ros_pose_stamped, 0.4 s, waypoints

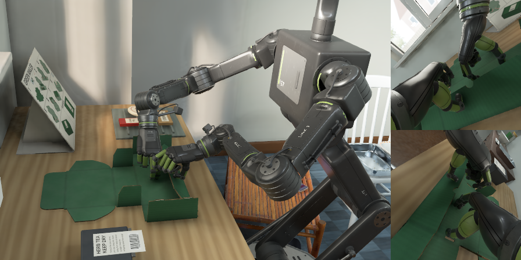R 508 -41 22, 1 -12 -99, 0 99 -12, 64, tips 15 7 124, 23 85 126, 6 86 125, -10 41 66, -22 39 59. L 484 53 50, 44 2 -90, -90 -2 -44, 29, tips 16 -17 106, 16 -77 108, 6 -44 74, -10 -40 66, -22 -39 60. Base. Camera 699 1161 739, -24 -87 -42, -97 23 7
right_pose: {position: {x: 0.5082, y: -0.0414, z: 0.0220}, orientation: {x: -0.001, y: 0.998, z: -0.058, w: 0.006}}
right_gripper: {position: 0.0636}
right_thumb: {thumb_x: 0.0152, thumb_y: 0.0074, thumb_z: 0.1242}
right_index: {index_x: 0.0234, index_y: 0.0854, index_z: 0.1257}
right_middle: {middle_x: 0.0063, middle_y: 0.0864, middle_z: 0.1255}
right_ring: {ring_x: -0.0099, ring_y: 0.0406, ring_z: 0.0661}
right_little: {little_x: -0.0215, little_y: 0.0392, little_z: 0.0594}
left_pose: {position: {x: 0.4841, y: 0.0532, z: 0.0498}, orientation: {x: -0.699, y: 0.679, z: -0.154, w: 0.163}}
left_gripper: {position: 0.0285}
left_thumb: {thumb_x: 0.0164, thumb_y: -0.0170, thumb_z: 0.1065}
left_index: {index_x: 0.0162, index_y: -0.0772, index_z: 0.1075}
left_middle: {middle_x: 0.0061, middle_y: -0.0438, middle_z: 0.0743}
left_ring: {ring_x: -0.0097, ring_y: -0.0402, ring_z: 0.0662}
left_little: {little_x: -0.0215, little_y: -0.0393, little_z: 0.0600}
base: {forward: 0.0000, left: 0.0000, turn_left: 0.000}

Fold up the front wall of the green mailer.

right_pose: {position: {x: 0.5051, y: -0.0452, z: 0.0068}, orientation: {x: -0.001, y: 0.997, z: -0.079, w: 0.001}}
right_gripper: {position: 0.0687}
right_thumb: {thumb_x: 0.0153, thumb_y: 0.0072, thumb_z: 0.1239}
right_index: {index_x: 0.0248, index_y: 0.0986, index_z: 0.1238}
right_middle: {middle_x: 0.0057, middle_y: 0.0835, middle_z: 0.1255}
right_ring: {ring_x: -0.0099, ring_y: 0.0406, ring_z: 0.0658}
right_little: {little_x: -0.0210, little_y: 0.0392, little_z: 0.0591}
left_pose: {position: {x: 0.4870, y: 0.0541, z: 0.0594}, orientation: {x: -0.700, y: 0.678, z: -0.154, w: 0.165}}
left_gripper: {position: 0.0290}
left_thumb: {thumb_x: 0.0154, thumb_y: -0.0169, thumb_z: 0.1065}
left_index: {index_x: 0.0162, index_y: -0.0773, index_z: 0.1076}
left_middle: {middle_x: 0.0061, middle_y: -0.0439, middle_z: 0.0738}
left_ring: {ring_x: -0.0098, ring_y: -0.0402, ring_z: 0.0654}
left_little: {little_x: -0.0209, little_y: -0.0392, little_z: 0.0592}
base: {forward: 0.0001, left: -0.0001, turn_left: 0.000}
